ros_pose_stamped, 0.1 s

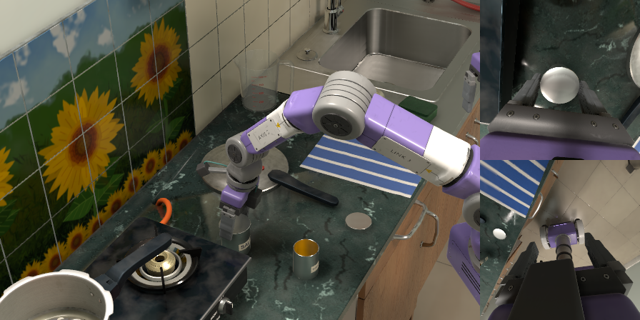R 421 -36 258, 0 0 -100, 0 -100 0, 94. L 387 582 80, 12 13 -98, 75 -66 0, 72. Camera -942 882 1264, 78 -19 -60, -26 -97 -4
right_pose: {position: {x: 0.4211, y: -0.0361, z: 0.2584}, orientation: {x: -1.000, y: 0.000, z: 0.000, w: 0.000}}
right_gripper: {position: 0.0940}
left_pose: {position: {x: 0.3867, y: 0.5823, z: 0.0799}, orientation: {x: -0.906, y: -0.413, z: -0.082, w: 0.036}}
left_gripper: {position: 0.0722}

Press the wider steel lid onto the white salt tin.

right_pose: {position: {x: 0.4211, y: -0.0361, z: 0.2587}, orientation: {x: -1.000, y: 0.000, z: 0.000, w: 0.000}}
left_pose: {position: {x: 0.3866, y: 0.5821, z: 0.0788}, orientation: {x: -0.906, y: -0.414, z: -0.081, w: 0.036}}
left_gripper: {position: 0.0912}
